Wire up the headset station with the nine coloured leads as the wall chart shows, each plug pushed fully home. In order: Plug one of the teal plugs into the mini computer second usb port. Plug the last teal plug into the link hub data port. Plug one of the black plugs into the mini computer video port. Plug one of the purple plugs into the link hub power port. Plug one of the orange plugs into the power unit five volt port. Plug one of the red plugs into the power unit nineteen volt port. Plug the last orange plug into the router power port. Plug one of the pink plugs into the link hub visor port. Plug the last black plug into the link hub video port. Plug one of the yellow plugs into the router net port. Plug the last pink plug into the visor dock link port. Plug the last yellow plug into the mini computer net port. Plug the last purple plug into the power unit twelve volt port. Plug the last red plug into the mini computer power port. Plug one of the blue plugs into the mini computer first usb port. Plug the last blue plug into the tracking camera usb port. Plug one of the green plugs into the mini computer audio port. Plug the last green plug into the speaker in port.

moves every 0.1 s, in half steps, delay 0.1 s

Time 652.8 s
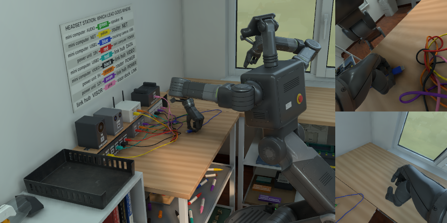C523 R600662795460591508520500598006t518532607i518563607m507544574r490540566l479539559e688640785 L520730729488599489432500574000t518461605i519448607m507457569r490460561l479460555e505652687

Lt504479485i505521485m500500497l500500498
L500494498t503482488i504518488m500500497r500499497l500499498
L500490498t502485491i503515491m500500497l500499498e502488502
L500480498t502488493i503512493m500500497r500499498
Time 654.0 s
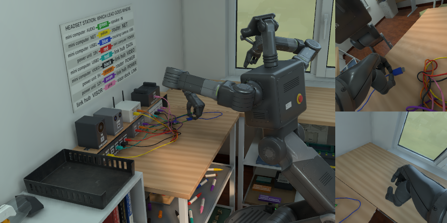C523 R600662795460591508520500598006t518532607i518563607m507544574r490540566l479539559e688640785 L521704719487599489432499574000t517463607i520449608m507455564r490458558l478459552e497634674

L479404436t503484491i503514490m500500501
L473412432498504500500r500500501l501500501e485442431
L465418427498512502500t503483490i503515489m500500502e491444431
L458426423496518504500l501501501e499440436
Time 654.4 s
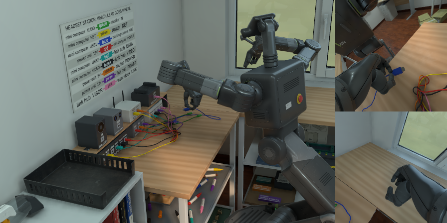C523 R600662795460591508520500598006t518532607i518563607m507544574r490540566l479539559e688640785 L516688708487599489434499575000t517462607i519449608m507455565r490458558l478459553e494625663

L450436420496524506500t503482489i504516488e507434434
L442452417495528508500e509440430
L434470415495532508500t503481488i504517487e502466426
L428490416495534508500
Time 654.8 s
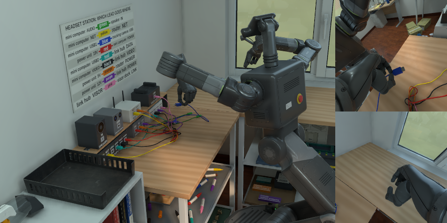C523 R600663795460591508520500598006t518532607i518563607m507544574r490540566l479539559e688640784 L506677692481598490448499585000t517462607i519449608m507455566r490458559l479460553e495613649

L422510418495536510500e493498427
L419528424495536512500t503480487i504518486e497498436
L419538432497538512500t504479486e496508440
L416548440497540512500i505519485e491526439
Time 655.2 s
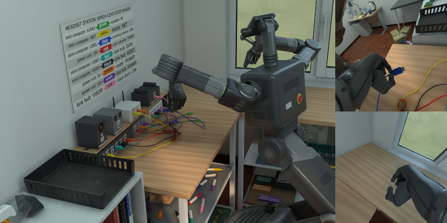C523 R600662795460591508520500598006t518532607i518563607m507544574r490540566l479539559e688640784 L489680675472596494473498596000t517462607i519449608m507455566r490458559l479460553e494612631

L414556445499540512500t504481487i504518486e488538441
L411560453499540512500t503484490i503515489e488542441
L411562459499538512500t503486492i503513491r500500501e490544443
L410564467501538512500t502489494i502510494m499501501r500501501l500500501
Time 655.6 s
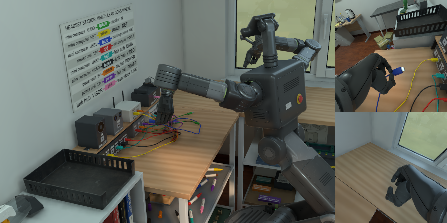C523 R600662795460591508520500598006t518532607i518563607m507544574r490540566l479539559e688640784 L471692666465594502500498600000t517462607i519449608m507455566r490458559l479460553e492620620

L410564473501536510500t501493496i501507496m499501502r500501502l500500502e493552455
L409566479503532510500t501495497i501505497m500501503r500501502e491568455
Re500496498 L409568485503528508500e493576461
L411572489503524508500t502493496i502507496m500500502r500500501l501501501e494576473
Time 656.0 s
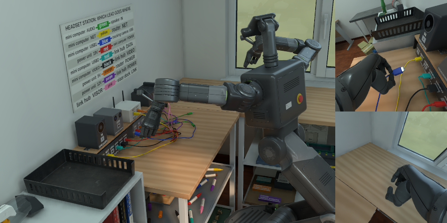C523 R600662795460591509520500598006t518532607i518563607m507544574r490540566l479539559e688639784 L454704662461591511521497598000t517463607i519448609m507457569r490459561l478460555e491632611

L412578493502520506500t502492496r500500501e493572489
L422574498502514506500i501508495e491554509
L432572501t501491495
L448560504
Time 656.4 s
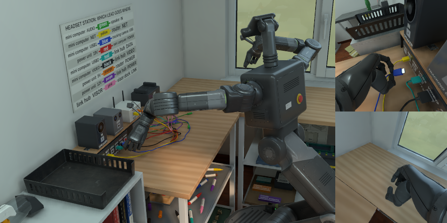C523 R600662795460591509520499598006t518532607i518563607m507544574r490540566l479539559e688639784 L439718661460590515531497595000t517463607i523449608m506457570r490459562l479461556e489641610

L462548505t502489494i498508494
L476530504
L488514501i499509494m500500499r500500499
Lt502493497i501507496l500499499
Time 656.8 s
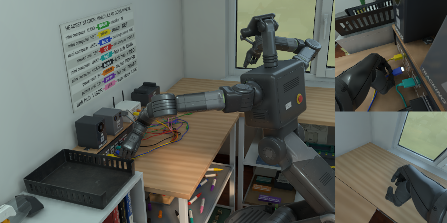C523 R600662795460591508520500598006t518532607i518563607m507544574r490540566l479539559e688639784 L432726662459590516531497595000t516462607i519448608m506457570r490459562l479461556e488646616

Lt502495498i501505497
hold
Lt502494497i501506496l500500501
Lt502493496
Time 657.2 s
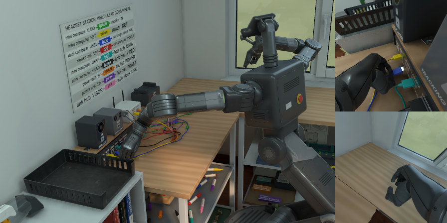C523 R600662795460591508520500598006t518532607i518563607m507544574r490540566l479539559e688639784 L432726662459590516531497595000t516463607i519448609m506457569r490459561l479460555e488646616

L500500498t502492496i502507495l501500500
L496500498506502496500
L494500496512506495500t502491495i501509494m500500499r500499499l500500499
L492498495515506493500t502490495l500500499
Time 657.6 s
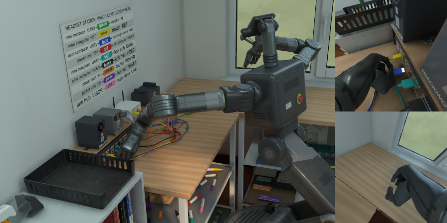C523 R600662795460591508520500598006t518532607i518563607m507544574r490540566l479539559e688639784 L432727661461590520532493594000t517463607i523449608m506457569r490459561l479460555e488646614

L492498497513506493500i498509494
L492498499508504495500t502489494
L494500500504504496500t502488493i499510493
hold
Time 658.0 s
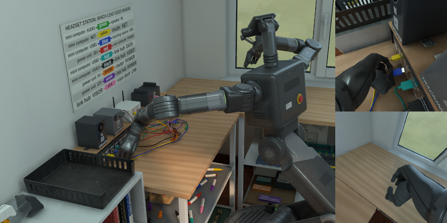C523 R600662795460591508520500598006t518532607i518563607m507544574r490540566l479539559e688639784 L431726662464590526535487593000t516463607i521449608m506457568r490458560l479460555e489646611

Lt503487493i501511492
Li502512491
Lt503486492
Lt504485491i503513490
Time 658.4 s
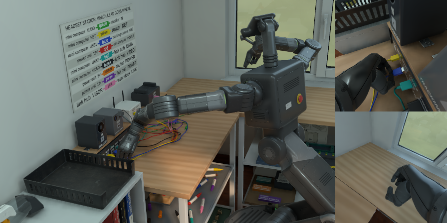C523 R600663795460591508520500598006t518532607i518563607m507544574r490540566l479539559e688639784 L430726662465590526535487593000t515463607i519449609m506457568r490458560l479460555e489646611

hold
hold
Lt504484490i503514489
L502502496502498500500
L504504496504492500500t504483489i503515488m500499499
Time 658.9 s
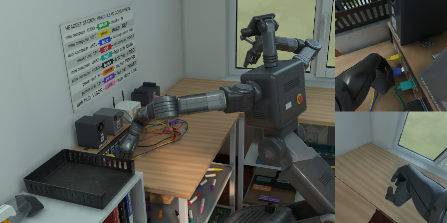C523 R600662795460591508520500598006t518532607i518563607m507544574r490540566l479539559e688639784 L430726662465590526535487593000t515463607i519449608m506457568r490458560l479460555e489646611

L504504498506484502500t504484491i503514490
L504506500506482502500t503488493i502511492
L504506500504484500500t503491495i501508494m500500501
L502504498502490500500t503494497i501506496r500501501l500500501
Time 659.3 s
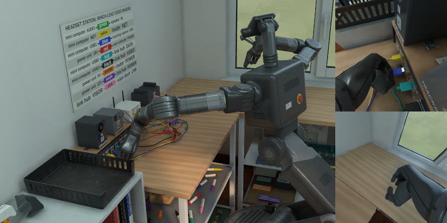C523 R600662795460591508520500598006t518532607i518563607m507544574r490540566l479539559e688639784 L431727662461589525526485595000t516463607i520449608m506456567r490458560l479460555e488647613

L500500500502494500500i500505497m500501502r500501502
hold
Lt502493497i501506496m500500502l501500501
L502500498
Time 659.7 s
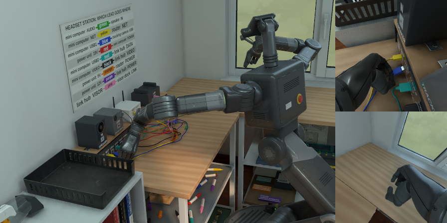C523 R600662795460591508520500598006t518532607i518563607m507544574r490540566l479539559e688639784 L431727662460589524523484596000t516463607i519448609m506457569r490459562l479460556e488647614

Lt502491496i502508495
Lt502491495
Lt502490495i502509494m500500499r500500499l500500499
Lm500500498r499499498
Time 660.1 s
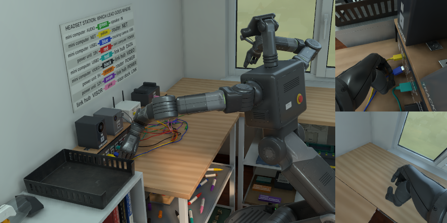C523 R600662795460591508520500598006t518532607i518563607m507544574r490540566l479539559e688639784 L431727662461589524523484596000t516463607i519448609m506456570r490459562l479460556e488647613

L500498500496504502500t502489494i502510493m500500497l500500498
L502496500494506504500t503488494m500500497r500499498
L502496502t503488493i503511492r500499498l500499498
L502496504t503487493
Lt503487492i503512491
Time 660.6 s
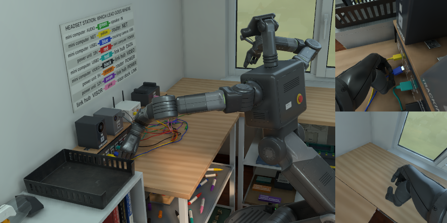C523 R600662795460591508520500598006t518532607i518563607m507544574r490540566l479539559e688639784 L431727662460589523526487596000t516463607i519448609m506456567r490458559l478459554e488647614

Lt503486492i503513491m500500499r500500499
Ll500500499
Lt503485491i503514490m500499498r500500498
Lr500499498l500500499
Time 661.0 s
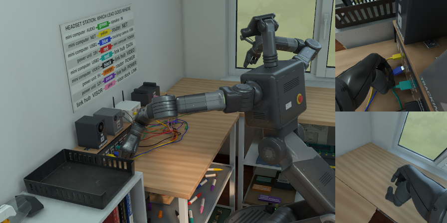C523 R600662795460591508520500598006t518532607i518563607m507544574r490540566l479539559e688639784 L431727662460589523526487596000t516463607i519448609m507456565r490458558l478459553e488647614

Lt503484490i503515489m500499498
hold
hold
Li503515489m500500499r500500499l500499499
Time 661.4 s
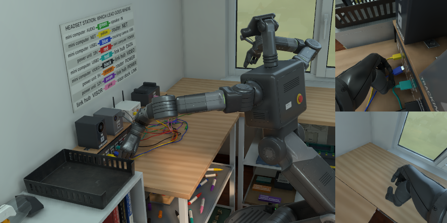C523 R600662795460591508520500598006t518532607i518563607m507544574r490540566l479539559e688639784 L431727662460589523526487596000t516462607i519448609m506455564r490457557l478459552e488647614

L502498500
hold
hold
L500498500
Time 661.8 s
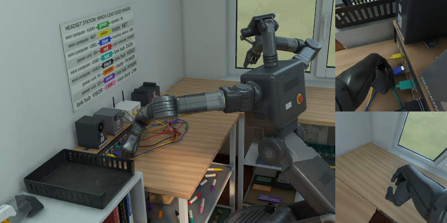C523 R600662795460591508520500598006t518532607i518563607m507544574r490540566l479539559e688639784 L431727663460589523526487596000t516462607i519448609m507455563r490457556l478458551e488647614

hold
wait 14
L500498502
hold
L498498504
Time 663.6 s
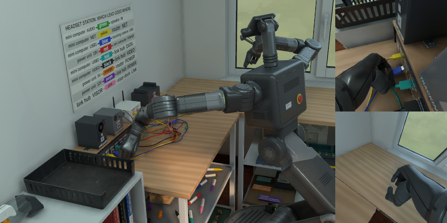C523 R600662795460591508520500598006t518532607i518563607m507544574r490540566l479539559e688639784 L431727663460589523526487596000t516462607i519448609m507455563r490457556l478458551e488647615

L496498502
hold
L498500500t504482489i504516488
Lt504479486i504519485
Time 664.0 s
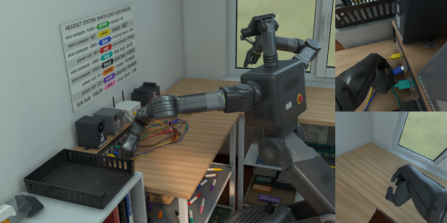C523 R600662795460591508520500598006t518532607i518563607m507544574r490540566l479539559e688639784 L431727663460589523526487596000t516462607i519448609m507455563r490457556l478458551e488647615

L496502500t505477484i505521482
Lt506474481i506523479
L496502500t506472478i506525476
Lt507470475i507527473
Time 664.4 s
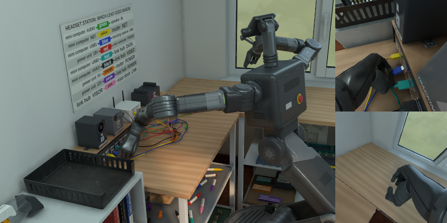C523 R600662795460591508520500598006t518532607i518563607m507544574r490540566l479539559e688639784 L430727663460589523526487596000t516462607i519448609m507455563r490457556l478458551e488647615

hold
L498500502
hold
L498498500
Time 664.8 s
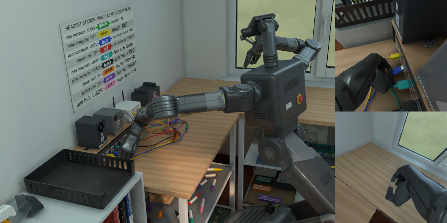C523 R600662795460591508520500598006t518532607i518563607m507544574r490540566l479539559e688639784 L430727663460589523526487596000t516461607i519448609m507455563r490457556l478458551e488647616

L498496500
hold
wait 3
L498498502
L498498504
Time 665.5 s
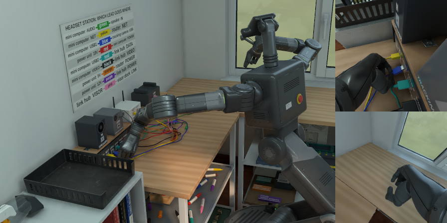C523 R600662795460591508520500598006t518532607i518563607m507544574r490540566l479539559e688639784 L430727663460589523526487596000t516460607i519448609m507455563r490457556l478458551e488647616

hold
L498496502
hold
L498494502
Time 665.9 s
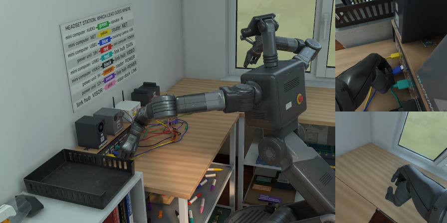C523 R600662795460591509520500598006t518532607i518563607m507544574r490540566l479539559e688639784 L430727664460589523526487596000t516460607i519447609m507455563r490457556l478458551e488647616

L498492500
hold
L498492500
hold
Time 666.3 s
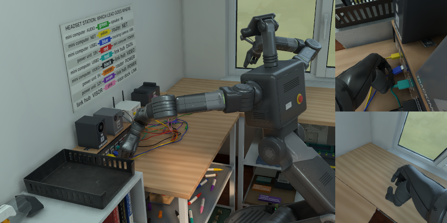C523 R600662795460591508520500598006t518532607i518563607m507544574r490540566l479539559e688639784 L430727664460589523526487596000t516460607i519447609m507455563r490457556l478458551e488647616

hold
L496494500
hold
hold
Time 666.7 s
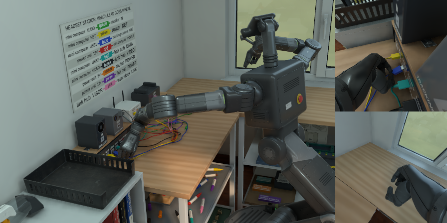C523 R600662795460591509520500598006t518532607i518563607m507544574r490540566l479539559e688639784 L430727664460589523526487596000t516460607i519447609m507455563r490457556l478458551e488647616

hold
L498492500
L498488500498502502500
L498486500
